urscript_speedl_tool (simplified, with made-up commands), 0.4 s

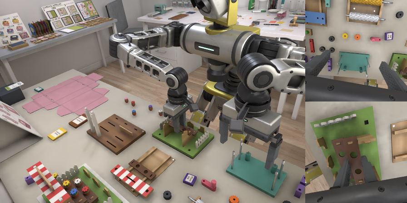R 39 557 675, 0 100 0, -69 0 -72, 25. L 177 420 401, 0 100 0, -63 0 78, 110. Base. Camera 617, -6 54 84, 99 12 0

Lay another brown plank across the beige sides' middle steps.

right: speedl(in_tool([0.000, 0.000, 0.000, 0.00, 0.00, 0.00]), a=5)
right: rq_move(162)
left: speedl(in_tool([0.000, 0.000, 0.000, 0.00, 0.00, 0.00]), a=5)
left: rq_move(0)
set_base([0.000, 0.000, 0.000])
